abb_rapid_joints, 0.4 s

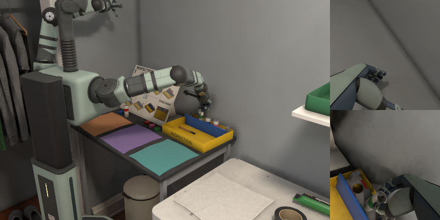R joints 125 58 32 83 28 -10 -54, 580 -414 96, -1 15 -99, 100 -5 -1, 18, tips 13 23 105, 20 55 106, 5 54 105, -8 35 48. L joints 169 2 51 77 76 8 9, 546 137 630, 79 18 -58, -44 -49 -75, 80, tips 12 7 104, 18 -85 106, 3 -86 105, -11 -86 102. Torso joints 732. Base. Camera -872 -1075 757, 79 49 -38, 53 -85 0
T_ROB_R: MoveAbsJ [125.2,57.9,31.8,82.6,27.9,-10.2,-53.9], vmax, fine, tool0;
T_ROB_R: g_MoveTo 18.2;
T_ROB_R: Set_thumb [13.4,23.3,104.7];
T_ROB_R: Set_index [20.2,54.6,105.7];
T_ROB_R: Set_middle [5.3,53.5,104.9];
T_ROB_R: Set_ring [-8.3,35.5,47.5];
T_ROB_L: MoveAbsJ [168.7,2.1,51.5,77.2,75.9,7.6,8.8], vmax, fine, tool0;
T_ROB_L: g_MoveTo 79.7;
T_ROB_L: Set_thumb [12.4,6.8,104.0];
T_ROB_L: Set_index [17.8,-85.2,105.6];
T_ROB_L: Set_middle [3.2,-85.9,105.0];
T_ROB_L: Set_ring [-10.8,-86.4,101.9];
Set_torso [732.0];
Set_base [0.0,0.0,0.0];

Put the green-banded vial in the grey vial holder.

T_ROB_R: MoveAbsJ [123.7,57.8,31.8,82.3,26.5,-9.7,-53.9], vmax, fine, tool0;
T_ROB_R: g_MoveTo 3.0;
T_ROB_R: Set_thumb [15.3,32.4,102.7];
T_ROB_R: Set_index [19.1,47.9,103.9];
T_ROB_R: Set_middle [5.2,52.1,104.7];
T_ROB_L: g_MoveTo 79.6;
T_ROB_L: Set_thumb [12.4,6.6,104.0];
T_ROB_L: Set_index [17.8,-85.3,104.8];
T_ROB_L: Set_middle [3.3,-86.1,104.9];
T_ROB_L: Set_ring [-10.9,-86.5,101.9];
Set_base [0.0,0.1,0.0];
